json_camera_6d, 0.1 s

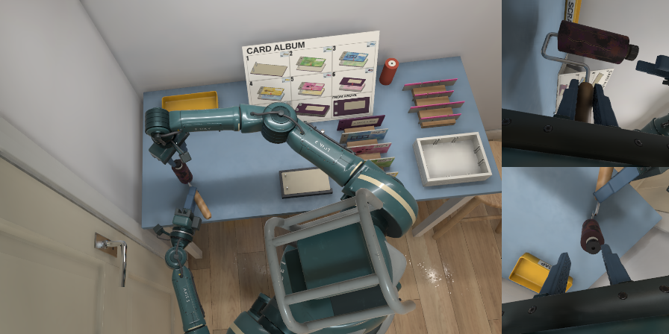R -214 -33 1233, 8 37 93, -57 78 -26, 46. L -177 79 1307, 21 -91 37, -8 -39 -92, 21. Base. Camera 2119, -7 -37 -93
{"right": {"position": [-0.214, -0.033, 1.233], "rotation": [0.817, 0.510, -0.269, -0.572, 0.778, -0.259], "gripper": 0.046}, "left": {"position": [-0.177, 0.079, 1.307], "rotation": [-0.975, -0.159, 0.153, -0.080, -0.390, -0.917], "gripper": 0.021}, "base": [0.000, 0.000, 0.000]}

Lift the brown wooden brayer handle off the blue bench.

{"right": {"position": [-0.214, -0.033, 1.233], "rotation": [0.813, 0.515, -0.270, -0.577, 0.776, -0.256], "gripper": 0.046}, "left": {"position": [-0.177, 0.078, 1.306], "rotation": [-0.976, -0.162, 0.148, -0.076, -0.386, -0.919], "gripper": 0.000}, "base": [0.000, 0.000, 0.000]}
